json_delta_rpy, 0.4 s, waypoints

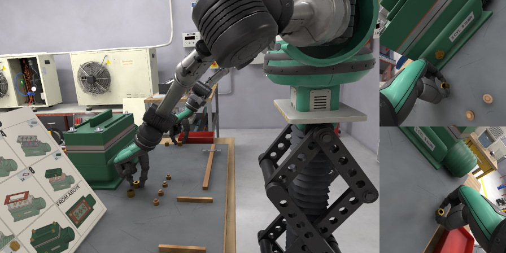R 424 -149 31, -1 0 -100, 97 25 -1, 8, tips 15 31 124, 15 63 126, 7 45 63, -10 43 56, -22 42 51. L 485 195 28, -1 0 -100, -97 26 1, 8, tips 15 -31 124, 16 -62 126, 7 -45 63, -10 -42 56, -22 -42 51. Base. Camera 213 852 374, 16 -95 -27, -99 -15 -6

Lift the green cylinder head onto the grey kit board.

{"right": {"position": {"x": 0.0, "y": -0.1, "z": 0.2}, "grip": 0.19, "thumb": {"thumb_x": 0.0, "thumb_y": -8.0, "thumb_z": 0.0}, "index": {"index_x": 0.0, "index_y": 8.0, "index_z": 0.0}, "middle": {"middle_x": 0.0, "middle_y": -1.5, "middle_z": 8.5}, "ring": {"ring_x": 0.1, "ring_y": -2.5, "ring_z": 7.7}, "little": {"little_x": 0.2, "little_y": -2.4, "little_z": 5.4}}, "left": {"position": {"x": 0.1, "y": -0.1, "z": -0.1}, "grip": 0.20, "thumb": {"thumb_x": 0.0, "thumb_y": 8.0, "thumb_z": 0.0}, "index": {"index_x": -1.0, "index_y": -8.0, "index_z": 0.0}, "middle": {"middle_x": 0.0, "middle_y": 1.3, "middle_z": 8.7}, "ring": {"ring_x": 0.0, "ring_y": 3.1, "ring_z": 5.5}, "little": {"little_x": 1.2, "little_y": 2.4, "little_z": 6.3}}, "base": {"forward": 0.2, "left": -0.1, "turn_left": 0.0}}
